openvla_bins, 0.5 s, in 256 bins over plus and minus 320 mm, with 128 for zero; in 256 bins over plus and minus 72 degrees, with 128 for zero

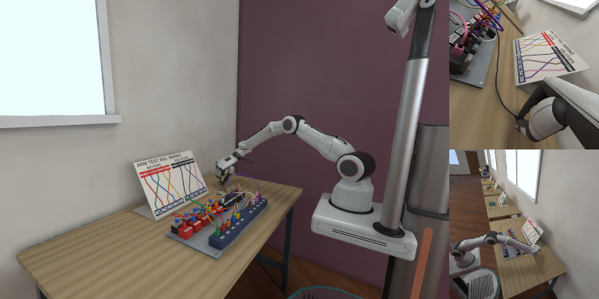R -20 223 1448, -22 92 33, -86 -3 -50, 0, tips 20 49 177, 23 77 178, 9 64 89, -15 61 80, -31 59 72. Base. Camera 533, 2 -98 -19

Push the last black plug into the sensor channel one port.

123 133 134 131 121 127 0 128 128 128 128 128 128 128 128 128 128 128 128 128 128 128 128 128 128
